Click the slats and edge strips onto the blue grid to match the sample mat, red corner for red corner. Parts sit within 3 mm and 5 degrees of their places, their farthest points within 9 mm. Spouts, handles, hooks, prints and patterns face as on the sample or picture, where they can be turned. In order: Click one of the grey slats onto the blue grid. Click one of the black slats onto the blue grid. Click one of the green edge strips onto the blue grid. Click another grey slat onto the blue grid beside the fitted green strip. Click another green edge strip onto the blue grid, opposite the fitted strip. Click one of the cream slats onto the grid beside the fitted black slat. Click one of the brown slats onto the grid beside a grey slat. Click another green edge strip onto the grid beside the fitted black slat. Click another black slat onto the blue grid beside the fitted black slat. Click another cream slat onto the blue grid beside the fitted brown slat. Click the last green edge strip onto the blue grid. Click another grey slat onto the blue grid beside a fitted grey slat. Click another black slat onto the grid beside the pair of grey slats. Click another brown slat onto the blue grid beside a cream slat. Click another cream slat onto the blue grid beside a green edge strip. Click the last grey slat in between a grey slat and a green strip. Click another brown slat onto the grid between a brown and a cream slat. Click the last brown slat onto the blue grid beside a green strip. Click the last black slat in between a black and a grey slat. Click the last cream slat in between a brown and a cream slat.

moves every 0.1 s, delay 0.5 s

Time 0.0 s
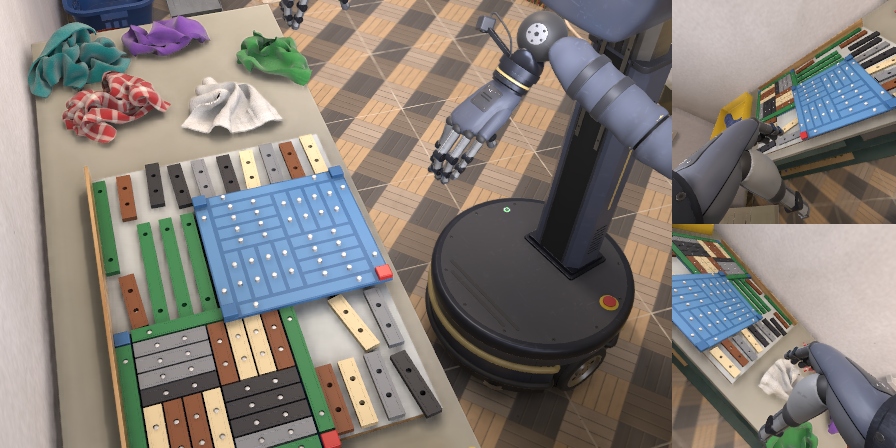C547 R488701576500600500415500447096t515488623i521606624m504606625r487607622l472604602e535696651 L547706480500600500585500553096t515512623i521394624m504394625r487393622l472396602e625679439

hold
B504500500
B514500501
B527500502
B539500503
B549500504
B557500505
B562500505
B562500505
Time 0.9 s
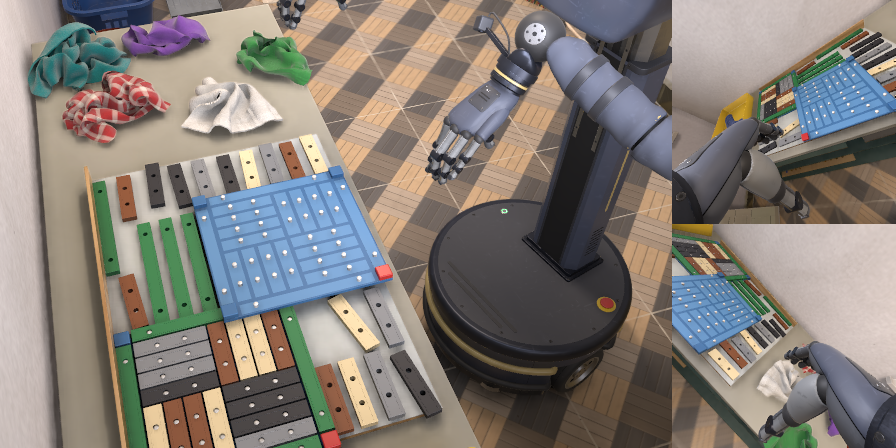C547 R484700574499600500415499447096t515488623i521606624m504606625r487607622l472604602e530696648 L543706477499600499584501554096t515512623i521394624m504394625r487393622l472396602e620679436

B560500504
B555500504
B547500504
B536500503
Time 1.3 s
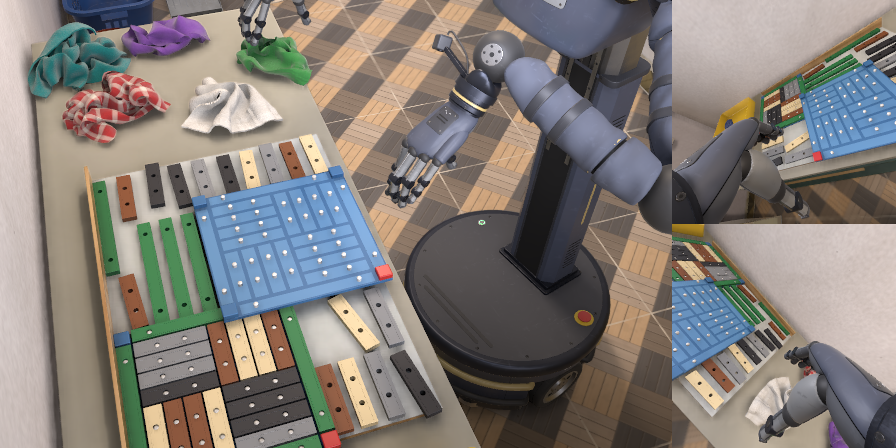C547 R463701559500600500416500446096t515488623i521606624m504606625r487607622l472604602e509696634 L524706463500600500584500554096t515512623i521394624m504394625r487393622l472396602e602679423

B524500502
hold
hold
hold
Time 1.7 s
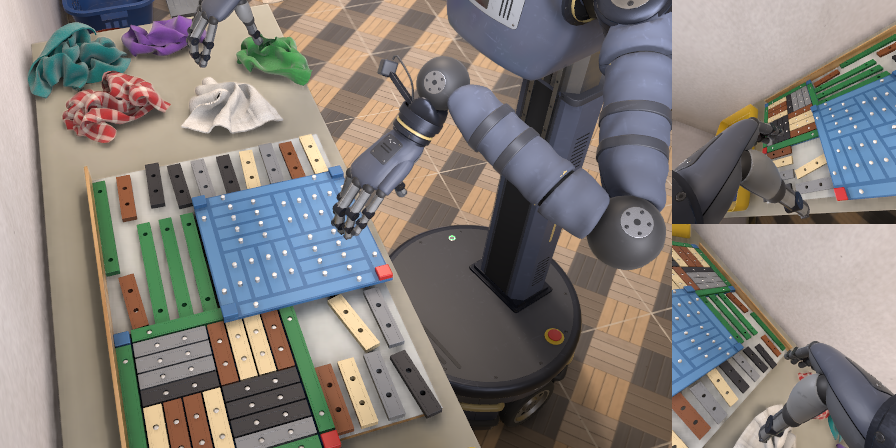C547 R443701544500600500417500445096t515488623i521606624m504606625r487607622l472604602e488696620 L504707449500600500583500555096t515512623i521394624m504394625r487393622l472396602e584679410

hold
hold
hold
hold
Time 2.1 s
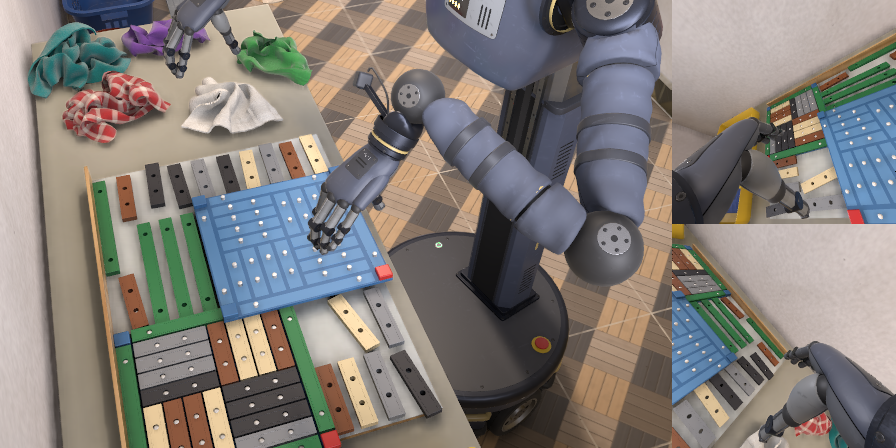C547 R438701540500600500417500444096t515488623i521606624m504606625r487607622l472604602e483696616 L500707445500600500583500556096t515512623i521394624m504394625r487393622l472396602e579679407

hold
hold
Lr500501500
Li501500500m501500500r500518501l500505503
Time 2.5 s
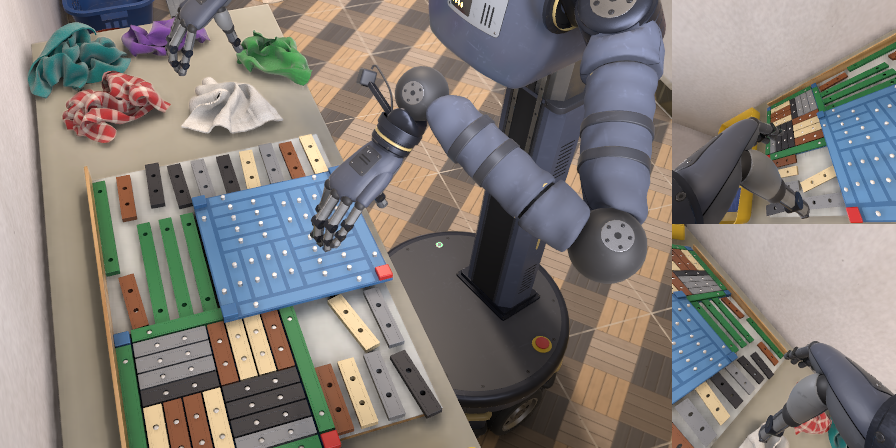C547 R438701540500600500417500444096t515488623i521606624m504606625r487607622l472604602e483696617 L500707445500600500583500556096t515512623i521394624m504394625r487393622l472396602e579679407

Li502500500r501548490l503533506
Lm502500500r502563461l507560489
Li502500500r502545449l507558460
Lr501518456l502531454
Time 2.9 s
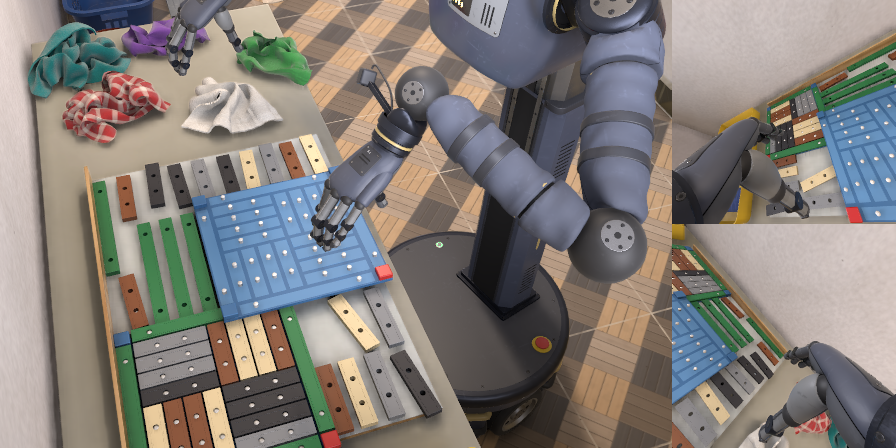C547 R438701540500600500417500444096t515488623i521606624m504606625r487607622l472604602e483696617 L500706445500600500583500556096t515512623i521394624m504394625r487393622l472396602e579679407

Lr501502479l501506468
Ll501499491
Ll501500498
Rr500499500 Lr500500499l501500498
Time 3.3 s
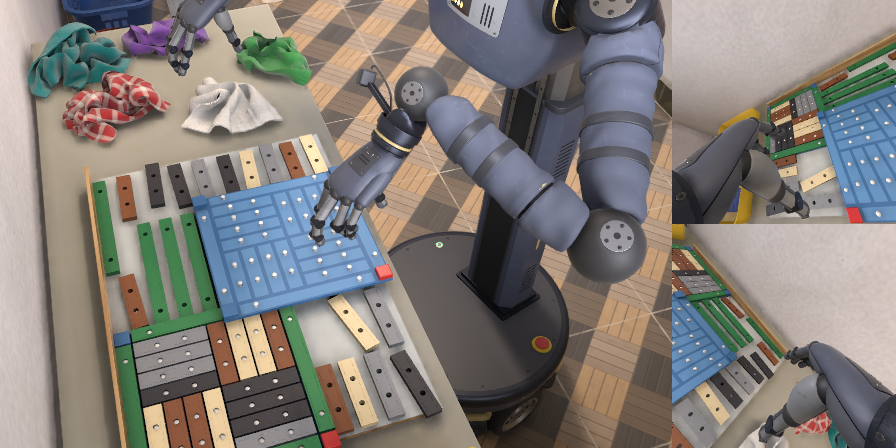C547 R438701540500600500417500444096t515488623i521606624m504606625r487607622l472604602e483696617 L500706445500600500583500556096t515512623i523394624m506394625r489458588l478455592e579679407

Ri501500500m501500500r500482501l500495503
Ri502500500r501452490l503467506
Rm502500500r502437461l507440489 Ll500500499
Ri502500500r502455449l507442460
Rr502481459l502469454
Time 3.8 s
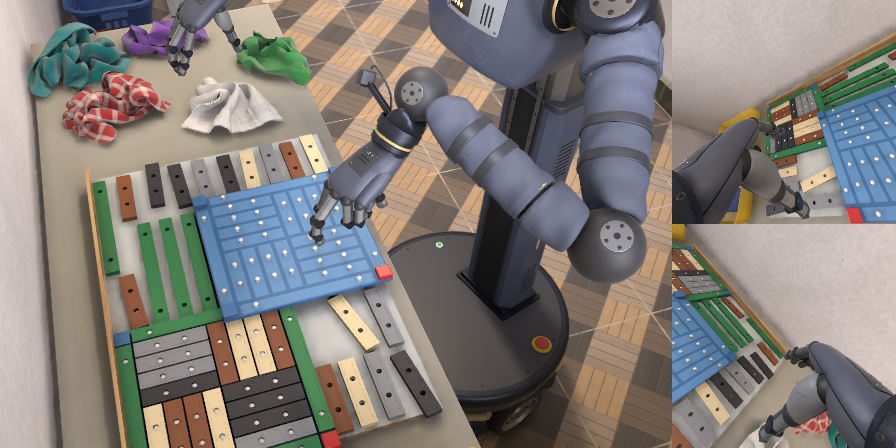C547 R438701540500600500417500444096t515488623i521606624m504606625r487607622l472604602e483696617 L500707445500600500583500556096t515512623i524395624m506394625r490460567l479461562e579679407

Rr501497482l500494469
Rr500500496l501501489
R500501500t500503501i500494501m500497500r500500495l501500496 Lt500497501i500506501m500503500
R502506498500502501500t500511501i500485501m500488500 L499504500t500489501i500515501m500512500
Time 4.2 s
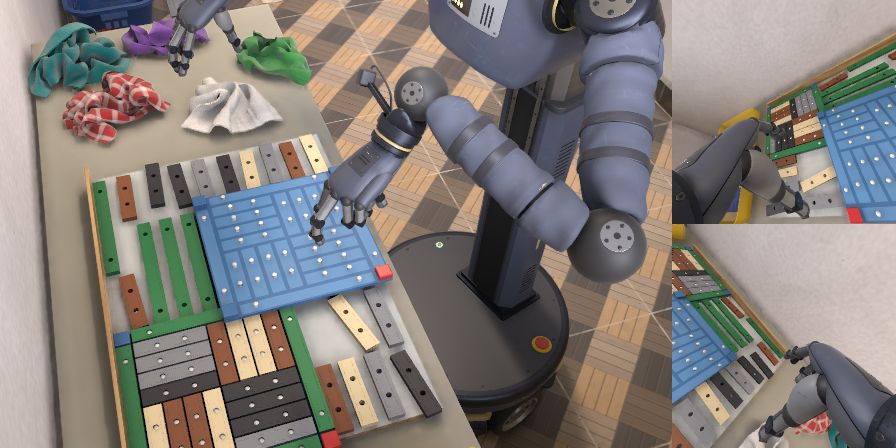C547 R438701540500600500417500444096t515488623i523605624m505606625r489547599l477556602e483696617 L500707445500600500583500556096t515512623i524395624m506394625r490460566l479461560e579679407

R504513495499504501500t500511501i500486501m500488500 L498508499500501500500t500488501i500514501m500512500
R506523491498505502500t500512500i500489500m500488500 L496513499500502500500t500488500i500511500m500512500
R508530489498507503500t500511500i500491500m500488500 L495517498t500489500i500511500m500512500
R510536487499507503500t500511500i500496500m500489500 L494521498500502500500t500487500i500511500m500512500
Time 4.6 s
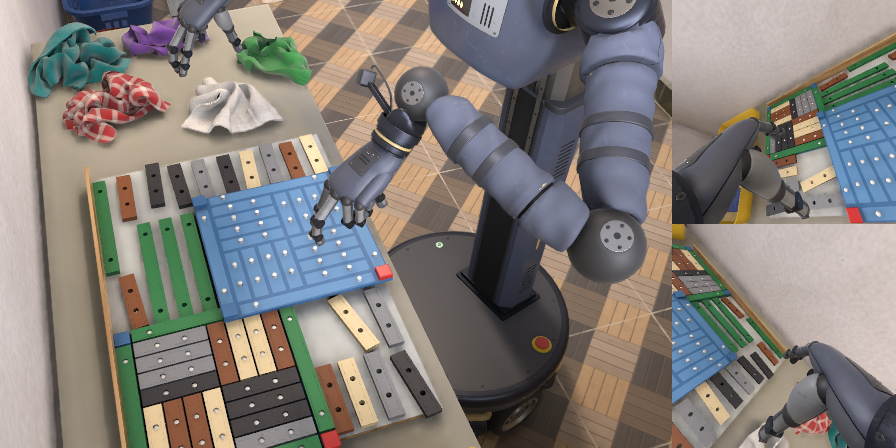C547 R438701540500600500417500444096t515488623i524604625m506606625r490540569l479539561e483696617 L500707445500600500583500556096t515512623i524396625m506394625r490460566l479461560e579679407

R510538486499507503500t500507500i500496500m500495500 L494523498500502500500t500486500i500511500m500512500
R510540486498507503500t500503500i500499500 L493523498500502500500t500488500i500511500m500512500
R510540486498508503500t500511499i499493499m500495499r500501498l500501498 L493523498t500490500i500505500m500511500
R511539486499508503500t500503500i500499500m500498500r500501500l500501500 L494523498500502501500t500498500i500505500m500505500
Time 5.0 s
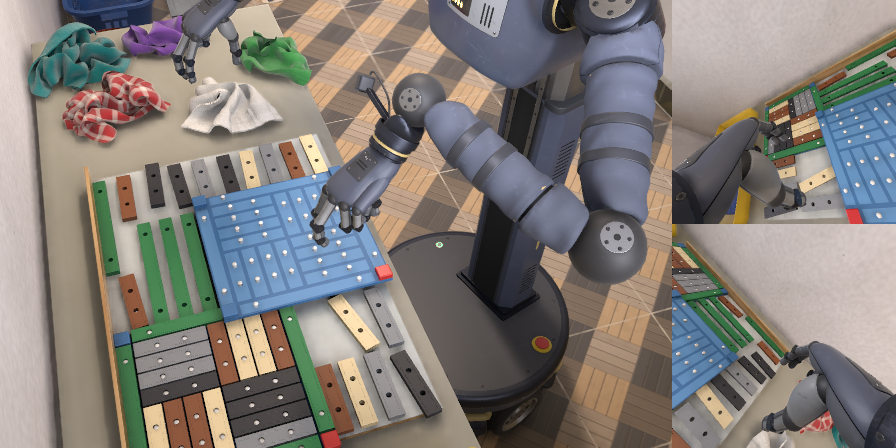C547 R440708537498600498414497450075t515501624i524589626m506592625r490540566l479539560e489702616 L498711445500600500584500554074t515498624i524411626m506408625r490460566l479461560e580681407

R511539485499507503500t500499500m500499500 L494524497500502501500t500498500m500504500
R511539485499507503500r500500501l500500501 L493523497500502500500t500501500i500501500m500501500
R510539486499507503500 L493523498t500493499i500504499m500504499r500500499l500500499e499505503
R509536487499507504500 L493523498500502500500t500498500i500501500m500501500r500501500l501500500e499504503
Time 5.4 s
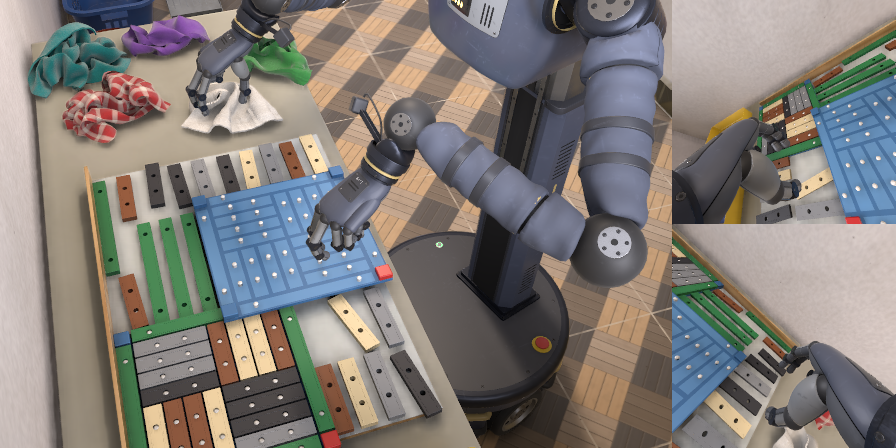C547 R444725531493600497409493460060t515510624i524584626m506585625r490540566l479539560e499710612 L496721444501600500585500552044t515483624i524425626m506423625r490460566l479461560e581684409

R508531488499507504500 L493523498t500494499i500503499m500503499r500500499l501500500e500506504
R506523491499506503500 L494523498500502501500t500501500i500499500m500499500r500500501l500500501e500507505
R504516495499505502500 L494523498500502501500i500499500e499507504
R503512498 L493523498500502500500t500502501
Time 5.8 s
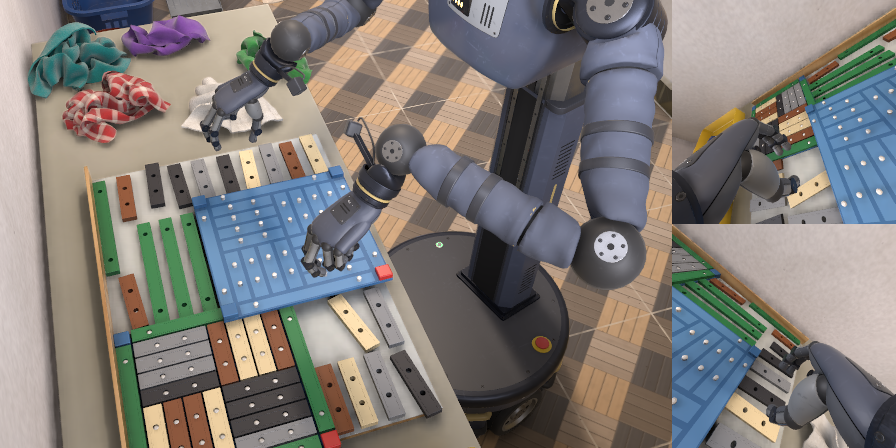C547 R448742525489599496405488470057t515511624i524583626m506583625r490541566l478540560e510717606 L493731443501600500587500549038t515481624i524428626m506428625r490460566l479461560e582687411

R501511499 L493523498
R500509500 L494520498500501500500
R500506500 L495518499500502500500
R500502498 L496513499500502501500
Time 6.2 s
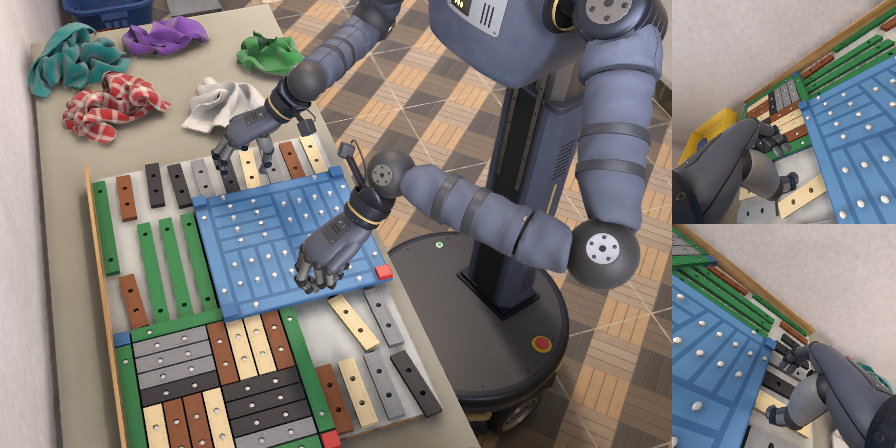C547 R451755520483599496403483480058t515510624i524583626m506583625r490540566l478540560e518721600 L489742442500600500588500547033t515477624i524430625m506430625r490460566l479461560e582690413

R501500497 L498509499
R502500496 L499504500
R502500495
R501499495 L500500500
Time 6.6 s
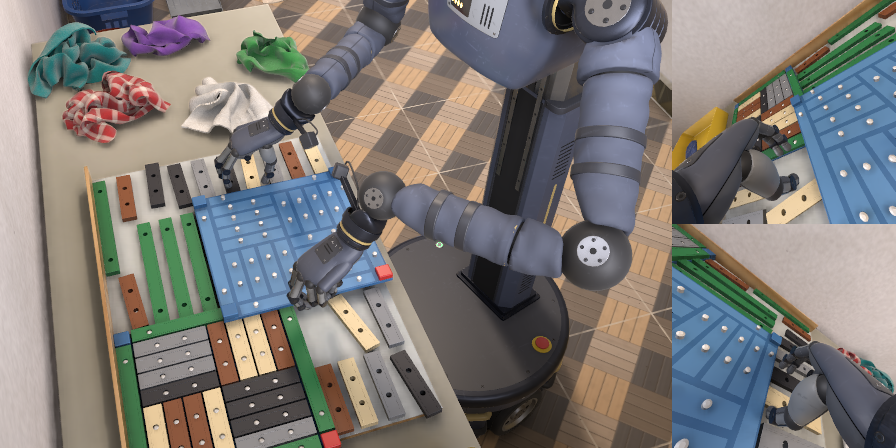C547 R451759520483598496403483481058t515510624i524583626m506583625r490540566l478540560e519722600 L487751441501600500590499544034t515478625i524429625m506429625r490460566l478461560e580693415

R501499496
R501498497
R501496498t504500500
R500492500
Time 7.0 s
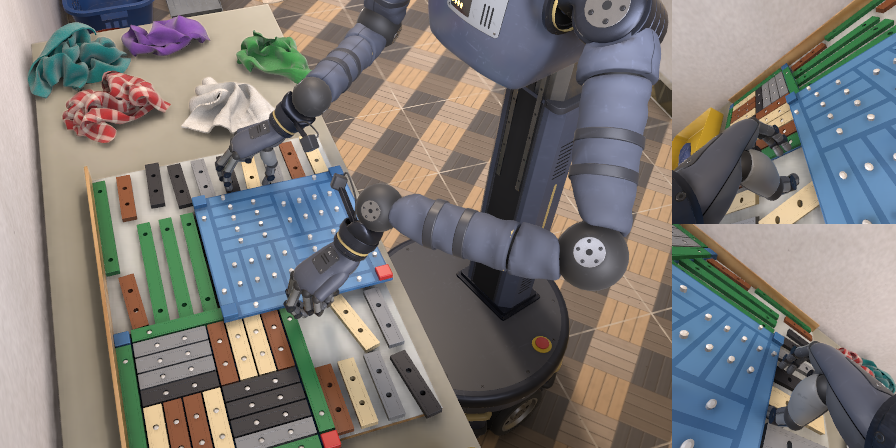C547 R452759519483599496403483481058t514510624i524583626m506583625r490540566l478540560e519722598 L486754441500600500590500544034t515478625i524429625m506429625r490460566l478461560e580694416

R499487504t501504500i500497500m500497500
R494486509501499499500t499512500i500489500m500488500e490495508
R489488514501498497500t499512500i500488500e485492513
R482494523501497495500t500504500i500499500m500499500
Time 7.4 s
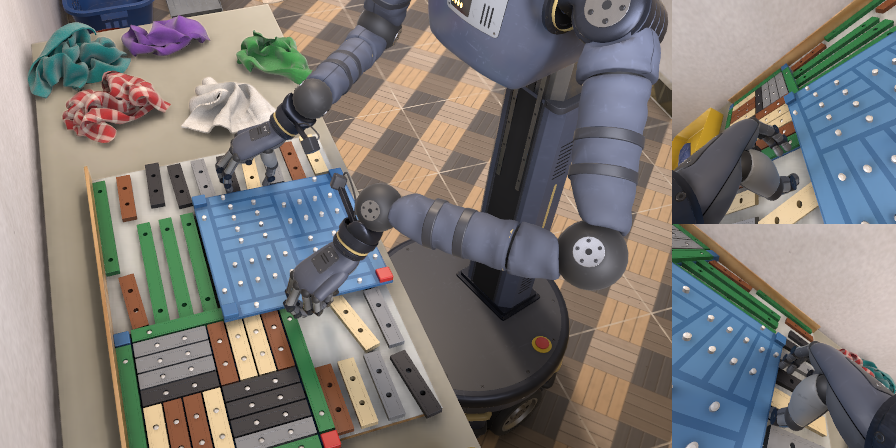C547 R452758517483598496403483481058t514510624i524583626m506583625r490540566l478540560e519723597 L486754441500600500590500544034t515478625i524429625m506429625r490460566l478461560e580694416

R477499529502496494500t501514498i499494499m500495499r500500498l501500498
R475502531502496494500t500502500i500498500m500498500r500499500l501500500
R477505529501496494500t500509498i499491498m500493498r500500499l500500499
R483507522501496495500t499496501i500499500m500499500r500500501l500500501
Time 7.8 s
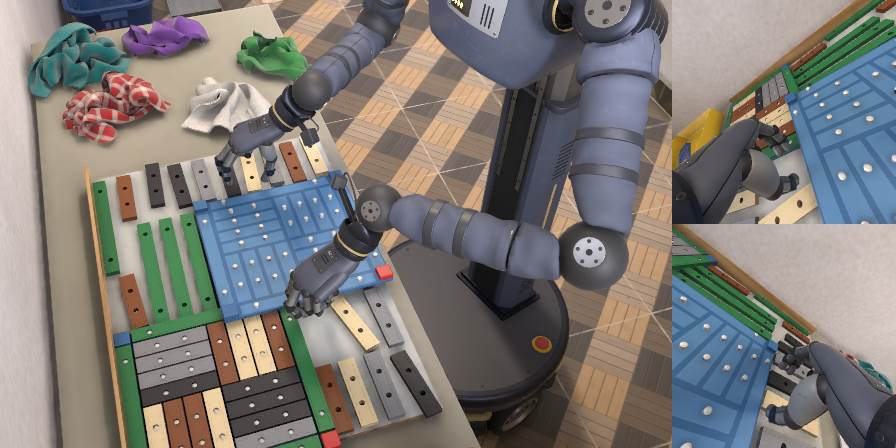C547 R451753520484599497403484480045t515517624i524577626m506576625r490540566l478540560e515721600 L486754441500600500590500544034t515478625i524429625m506429625r490460566l478461560e580694416

R488508515501497496500
R494505508i501503501
hold
hold
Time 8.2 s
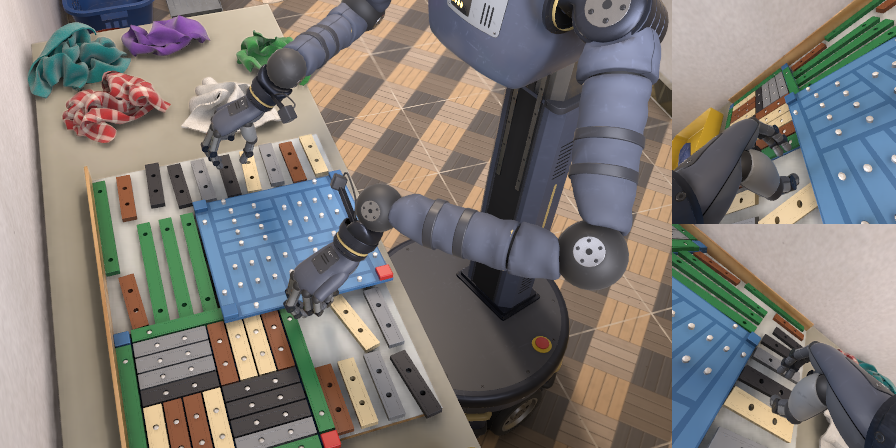C547 R442753532493600498404493474030t516526624i523571625m506571625r490540565l479539559e508714611 L486754441500600500590500544034t515478625i524429625m506429625r490460566l478461560e580694416

hold
L500505501500501500500
L499510501
L500511502
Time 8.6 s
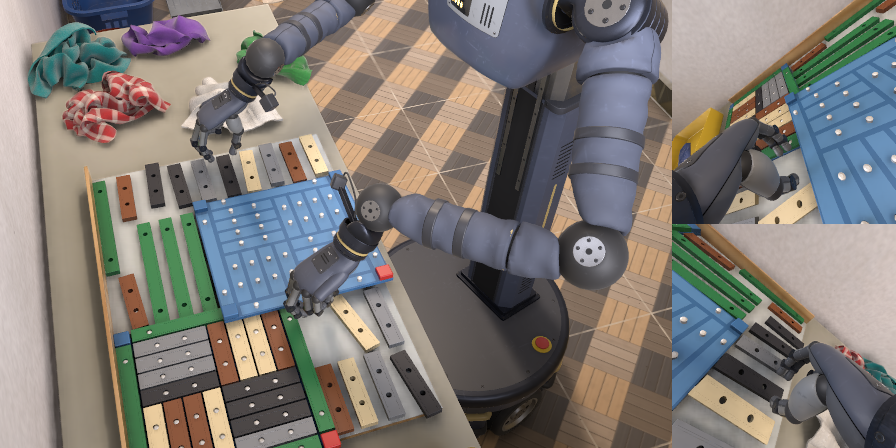C547 R437756538498600499404498470032t515523624i524570625m506570625r490540566l479539559e506712614 L486754441500600500590500544034t515478625i524429625m506429625r490460566l478461560e580694416

L499508503
L499505504
L498502506
L497500509
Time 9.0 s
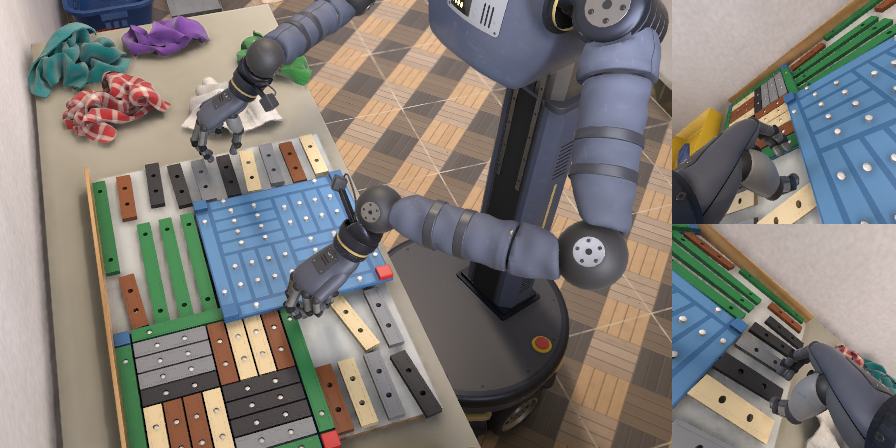C547 R438756538498600499404497471032t515523624i524571625m506570625r490540566l479539559e506712614 L486756441500600500590500543034t515478625i524429625m506429625r490460566l478461560e580695416

L497500511
L496500513
L496500515
L495500517
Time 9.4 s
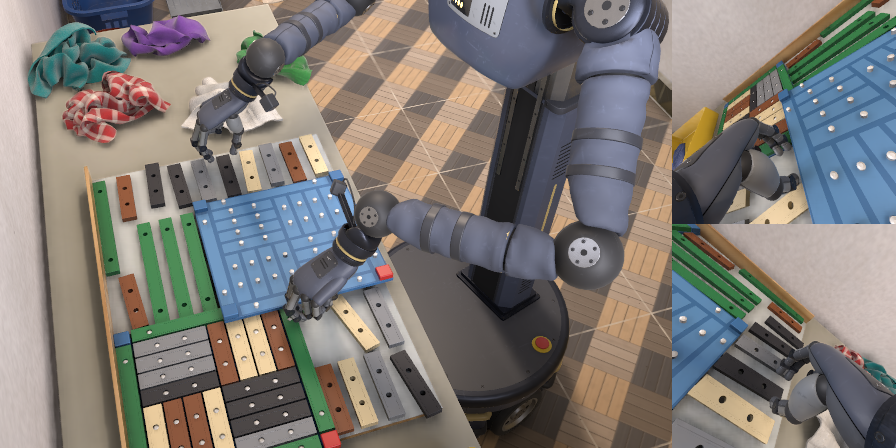C547 R438756538498600499404497471032t515523624i524571625m506570625r490540566l479539559e506712614 L485758444500600500590500543034t515478625i524429625m506429625r490460566l478461560e579696418

L495500517i501500500e491502504
L496500516
L496499513t503500499i502500500
L497499512
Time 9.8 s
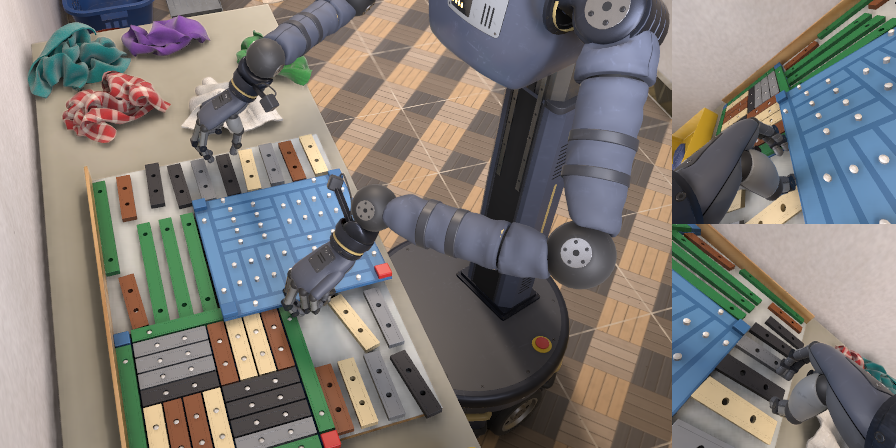C547 R438756537498600499404497471032t515523624i524571625m506570625r490540566l479539559e506712614 L484759447500600500590500544034t513478625i523429625m506429625r490460566l478461560e577698420

L497499511
Lt502500500
L498497505
L500491502
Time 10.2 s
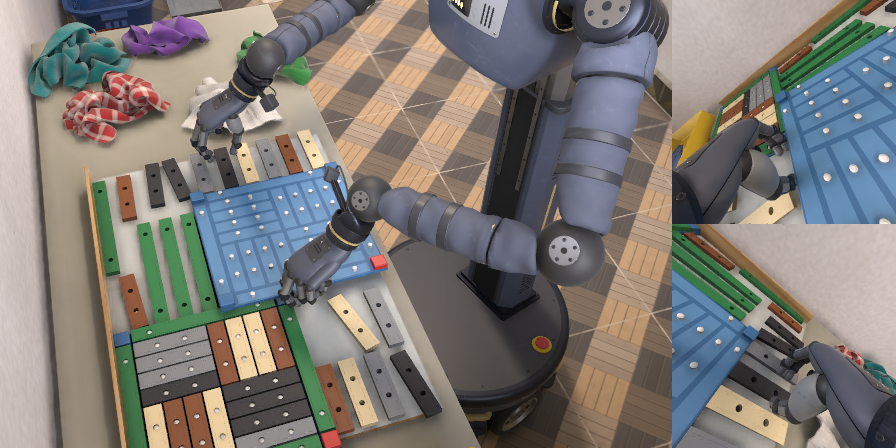C547 R438756537498600499404497471032t515523624i524571625m506570625r490540566l479539559e506712614 L483759451500600500590500544034t514478624i523429625m506429625r490460566l478461560e575699421

L501484498
R500500500 L508483490t499500500i499500500
L515484484
L523489476
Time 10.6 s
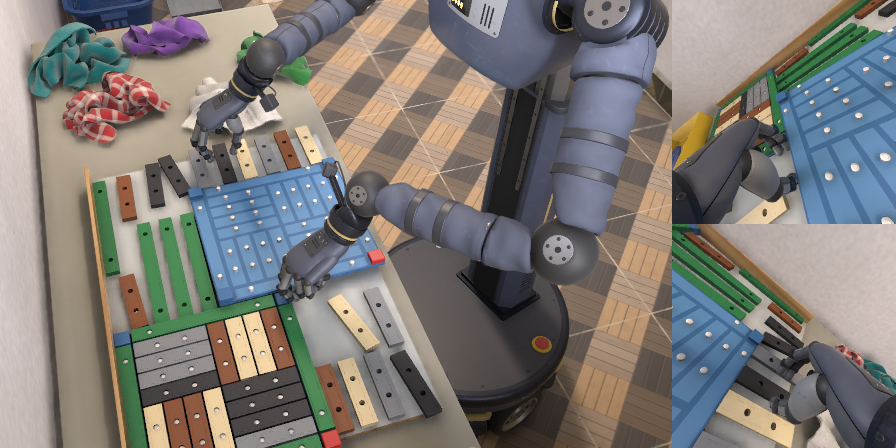C547 R438756538498600499404497471032t515523624i524571625m506570625r490540566l479539559e506712614 L482758454500600500590500543034t516477624i524429625m506429625r490460566l478461560e573700422

L530495469
L536499464e541479480
L538499462e544475481
L539500461499501501500e545473485
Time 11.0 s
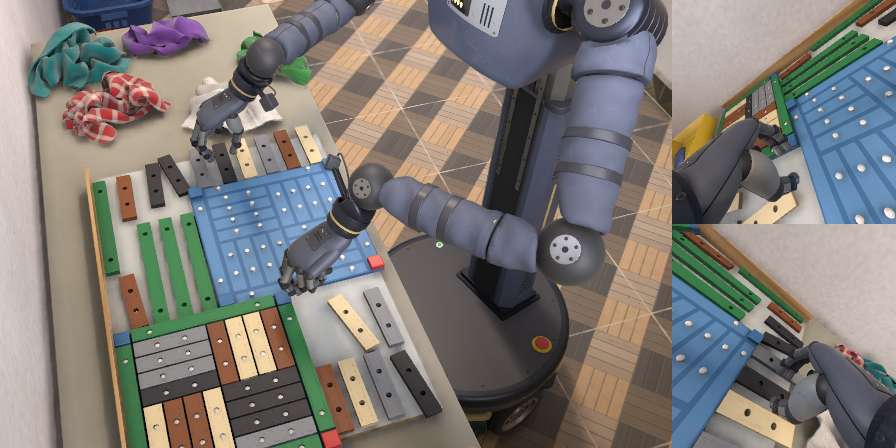C547 R437756538498600499404497471032t515523624i524571625m506570625r490540566l479539559e506712614 L485752450500600500590500543034t516477624i524429625m506429625r490460566l478461560e577696418

L539500461
L539501461
L538503462
L534507465
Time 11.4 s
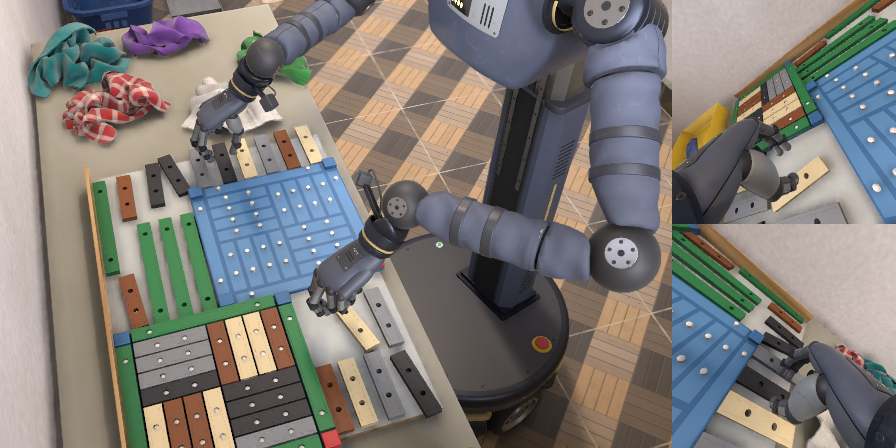C547 R438756538498600499404497471032t515523624i524571625m506570625r490540566l479539559e506712614 L501750433499600500590501543034t516477624i524429625m506429625r490460566l478461560e594688410

L530511470500500501500
L522511478
L515509486
L507505493
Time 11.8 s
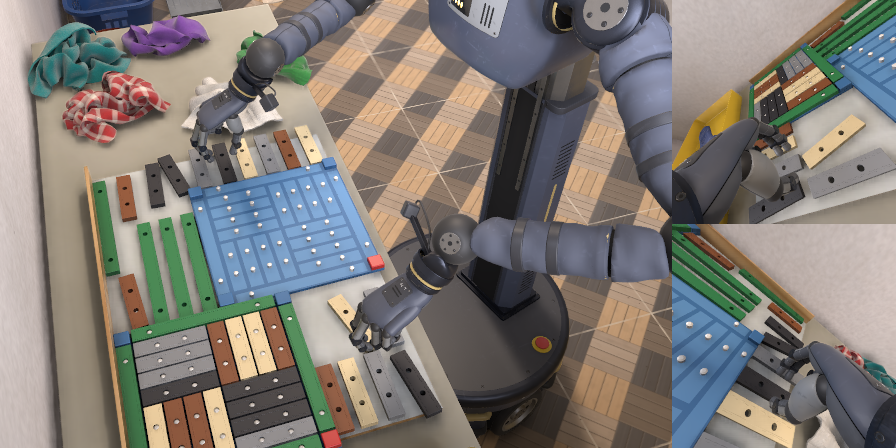C547 R438756538498600499404497471032t515523624i524571625m506570625r490540566l479539559e506712614 L516751418499600499591502542034t516477624i524429625m506429625r490460566l478461560e612676406

hold
hold
hold
R487501495501500499500t500498500i500501500m500502501
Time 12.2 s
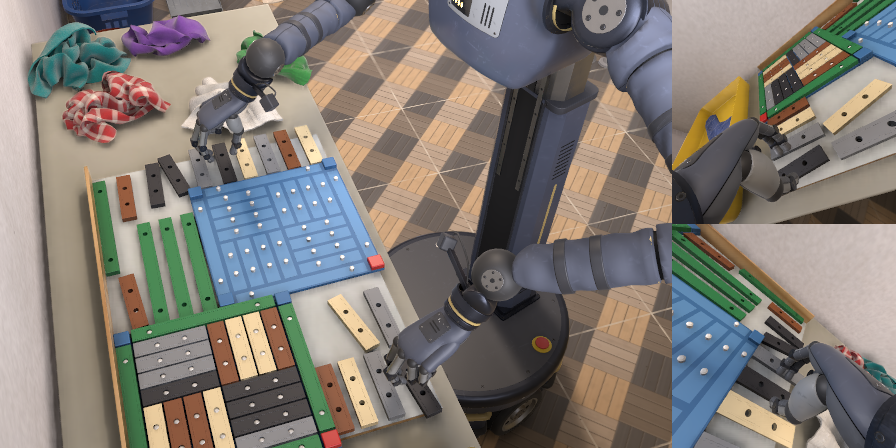C547 R438756538498600499404497471032t515523624i524571625m506570625r490540566l479539559e506712614 L526755408498600499591503542034t515477624i524429625m506429625r490460566l478461560e620670407

R474502491501500498500
R471502490501500497500i500501500
R477503492501500497500
R487505496
R496508499
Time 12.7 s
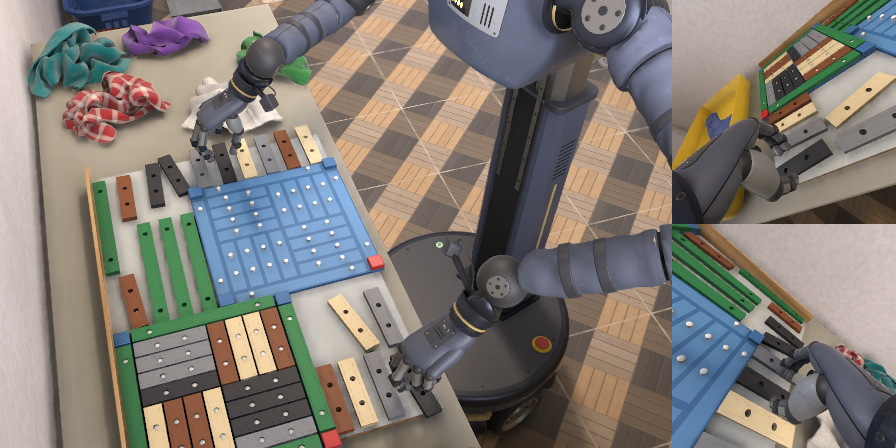C547 R437756537498600499404498471033t515523624i524571625m506570625r490540566l479539559e504712612 L527756408498600499591502542034t515477624i524429625m506429625r490460566l478461560e620670407

R501510500
R501510500
R500508500e499499501
R500505500t500505500i500495500m500495500
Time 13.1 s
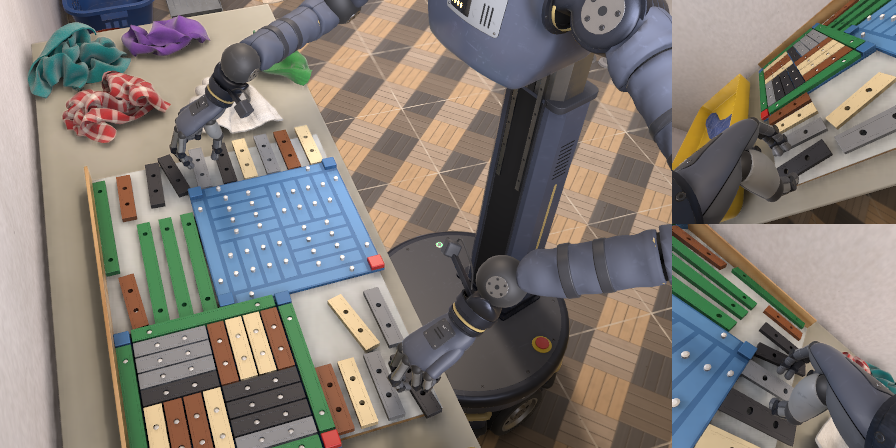C547 R426758534502600501404502471036t515521624i524572625m506572626r490540566l479539559e497712606 L526756408498600499591502542034t515477624i524429625m506429625r490460566l478461560e620670407

R500503500t500506500m500495500
Ri500495500m500495500
R501503501t500502500i500498500m500497500
Rt501509498i499495499m500494498r500500499l500500499
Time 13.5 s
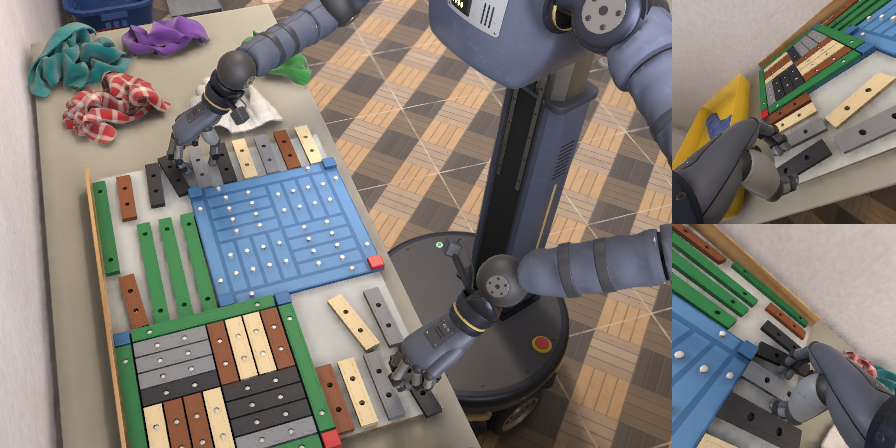C547 R426761534502600501404502471036t515521624i524572625m506572626r490540566l479539559e498713605 L526756408498600499591502542034t515477624i524429625m506429625r490460566l478461560e620670407

Rt502522493i498489497m500488496r500500497l500500498
Rt504532487i498483494m499484493l501500497
R502501501t503529488i498483494m499486494r500500497
R502497501t503527489i498482494m499485494r500500497l501501498
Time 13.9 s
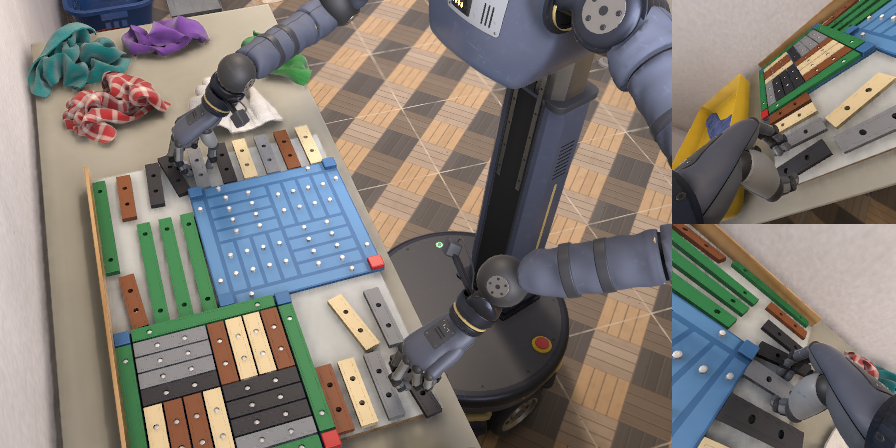C547 R426762533501600501404501471027t515526625i524567626m506569626r490540566l479539559e497713605 L526756408498600499591502542034t515477624i524429625m506429625r490460566l478461560e620670407

R501490500t503527490i497483495r500500497l500500498
R500483500500499500500t503525491i498484495m500486495r500500497l500500498
R502481498500495500500t503523492i498486496m500488496r500500497l500500498
R504481495500490500500t502521493i499488496m500490496l500501498
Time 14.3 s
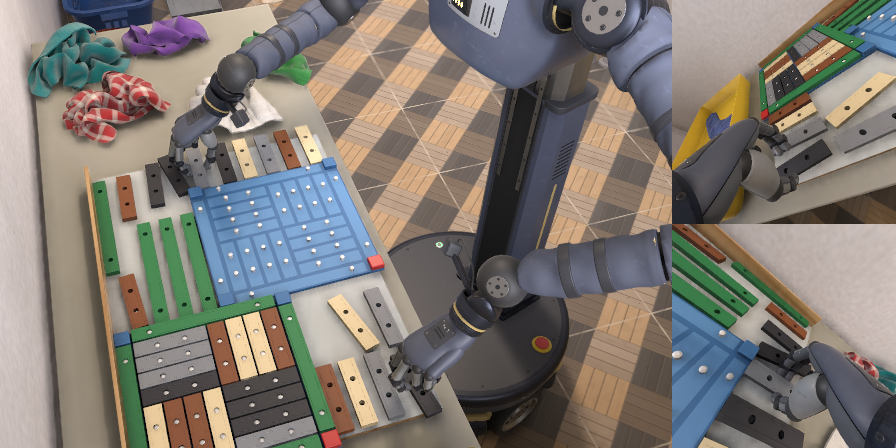C547 R425762534501600500404501471022t515530624i524567625m506567625r490540563l479540557e497713605 L526756408498600499591502542034t515477624i524429625m506429625r490460566l478461560e620670407

R506481492500485500500t502518494i498490497m500491497r500501497l500501498
R508483490500482500500t502516495i498491497m500492497l500501498
R509490489500481500500t501514496m500493498l500501498
R510496488499481500500i499491498r499501499
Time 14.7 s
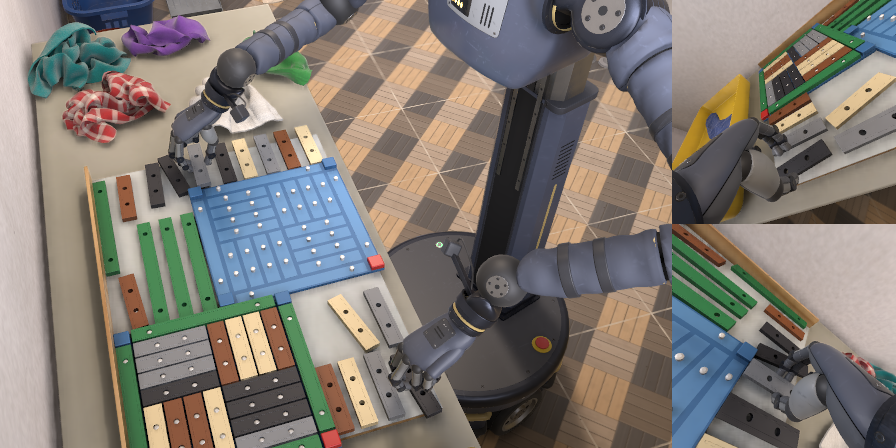C547 R426757534502600501405502469022t515529624i524566625m506566625r490540560l479540555e496711607 L526756408498600499591502542034t515477624i524429625m506429625r490460566l478461560e620670407

R511500488499482500500t502517495i499490497m500492497
R510500488499482500500t502519494i499489497m500491496r499502499
R510500488499481500500
R510500488499481501500m499491497
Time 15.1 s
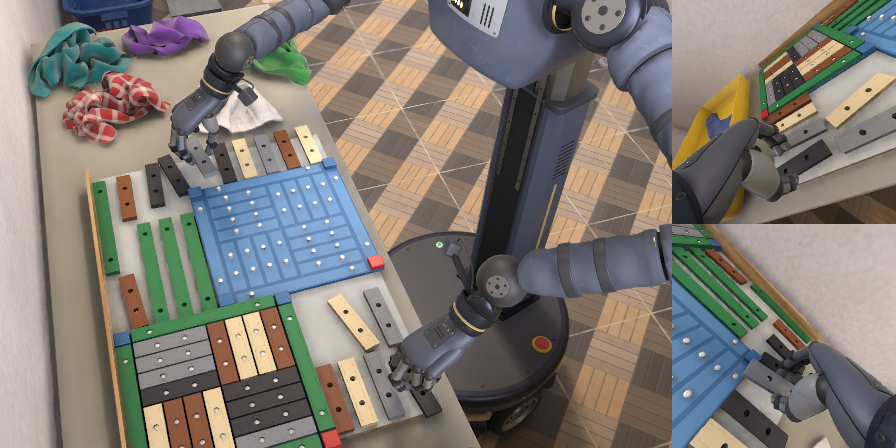C547 R429750530501600501414501448023t515529624i523566625m506566625r490541557l478541552e492707611 L526756408498600499591502542034t515477624i524429625m506429625r490460566l478461560e620670407

R511500488500482500500t502520494
R511500488500482500500
R510500488499481500500
R510500488499481500500
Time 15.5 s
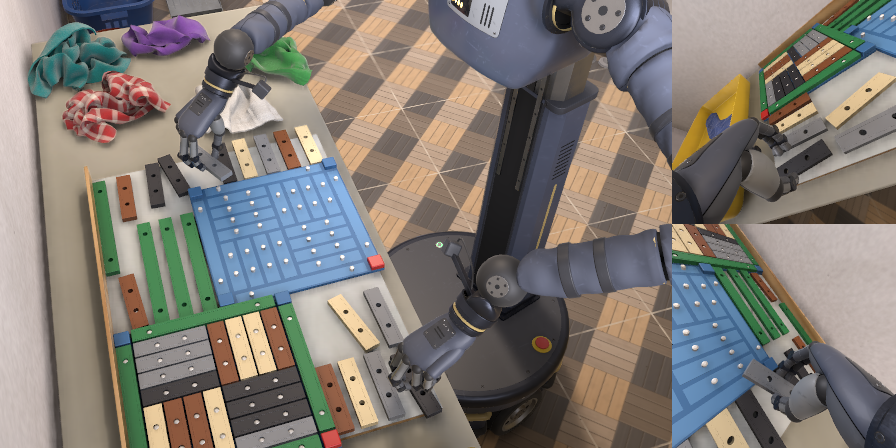C547 R433749525500600501432501427023t515528624i524566625m507566625r490542556l478542551e488703612 L526756408498600499591502542034t515477624i524429625m506429625r490460566l478461560e620670407

R510499488499482500500
R510500488499482500500
R511500488499481500500
R511500488500481500500
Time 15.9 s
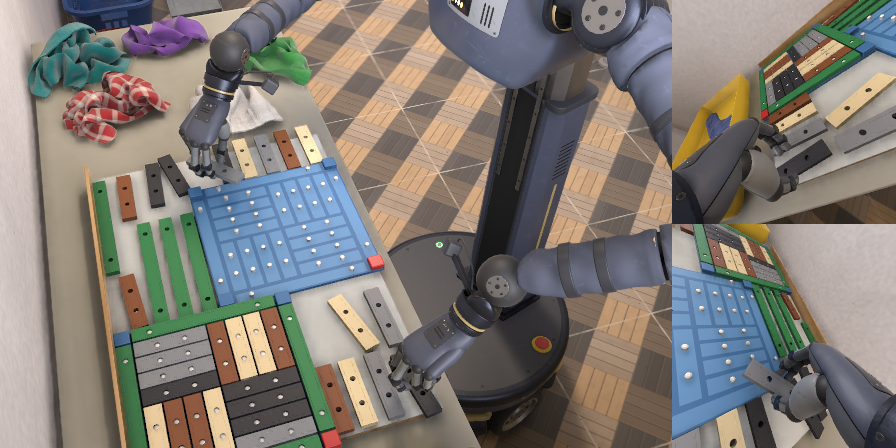C547 R438749518500600500458500409023t514528624i524566625m506566625r490543556l478542551e484701612 L526756408498600499591502542034t515477624i524429625m506429625r490460566l478461560e620670407

R511501487500481499500
R510504487499482499500t502519494
R509509489499482500500
R508512491499482500500
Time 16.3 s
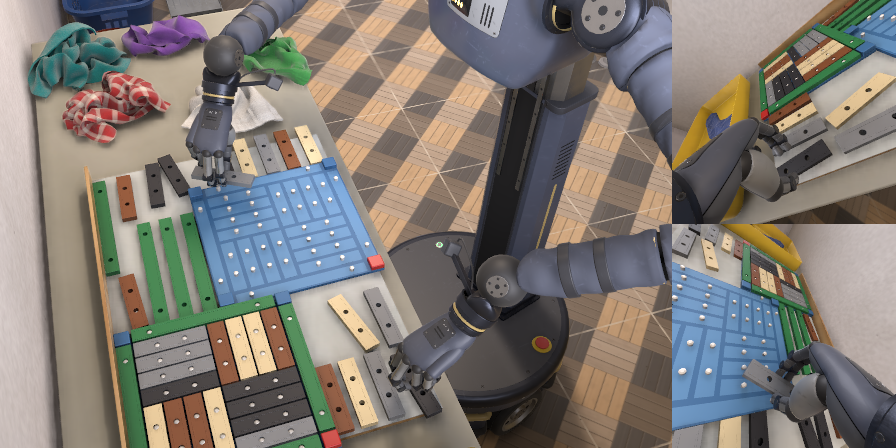C547 R442750514499600499481499402023t514528624i524566625m506566625r490543556l478542551e480699608 L526756408498600499591502542034t515477624i524429625m506429625r490460566l478461560e620670407

R506511493499485500500
R504508496500489500500
R502504498500494500500
hold
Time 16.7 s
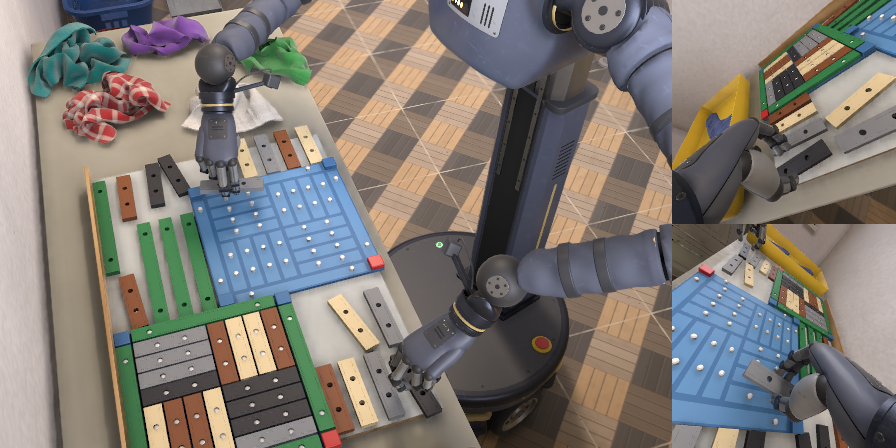C547 R447751508500600498509498400023t514528624i524566625m506566625r490543556l478542551e477700602 L526756408498600499591502542034t515477624i524429625m506429625r490460566l478461560e620670407

hold
R500500501500500500500
hold
hold
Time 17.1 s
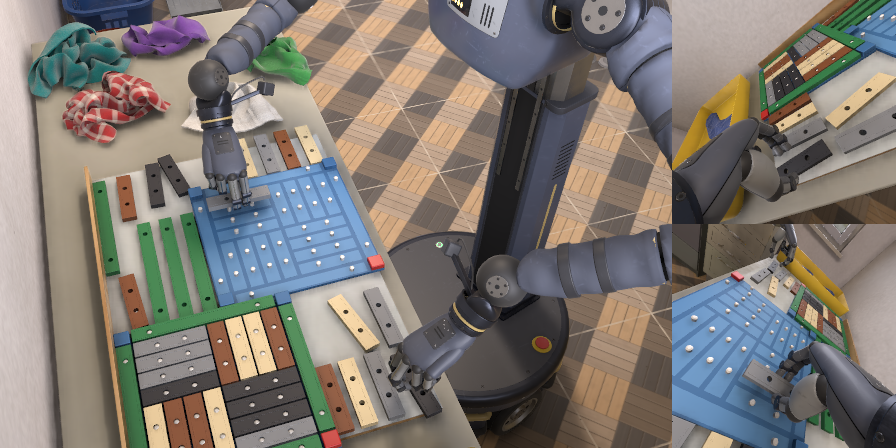C547 R449755506501600498529498404023t514528624i524566625m506566625r490543556l478542551e476701598 L526756408498600499591502542034t515477624i524429625m506429625r490460566l478461560e620670407

R500502501500501501500 L500503501
R501505502500501502500 L501507502
R501506501 L501509502
R501506500 L500509501
R500507500 L500509500
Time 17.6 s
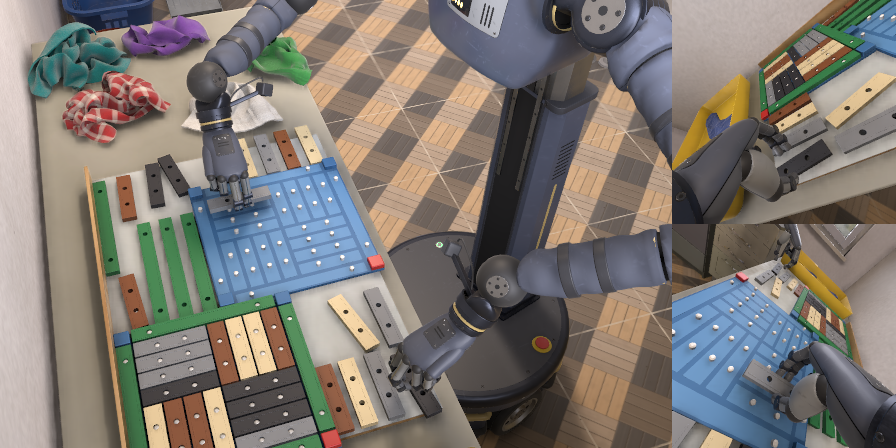C547 R449755506501600498530497405023t514528624i524566625m506566625r490543556l478542551e476701598 L526756408498600499591502542034t515477624i524429625m506429625r490460566l478461560e620670407

R500507500t502514496i499492498m500494498 L500508499
R500505500t501505499i500497499m500498499 L500505500
R500503500t500499500i500501500m500501500 L500504500t500497500i500504500m500503500
Rt500498500i500502500m500502500 Li500505500m500504500
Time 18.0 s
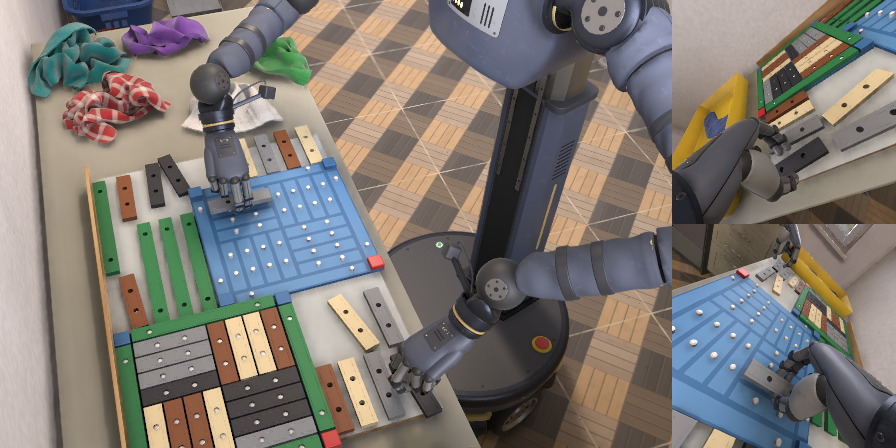C547 R449758506499600498529498404023t514528624i524566625m506566625r490543556l478542551e477702598 L527760408498600499591502542034t515477624i524429625m506429625r490460566l478461560e620672407

R500500501501500500500t500497500i500503500m500503500 L500502500
R500493501504500501500t500496500i500504500m500504500 Lt499502501i500505500m500504501
R499486501507500501500t500496500i500504500m500504500r500500503l501498502 Lt500495499i500503499m500502499r500500499l500500499
R497488506508500501500r500499504l501497503 Lt501482495i499509497m500507497r500500497l501500498
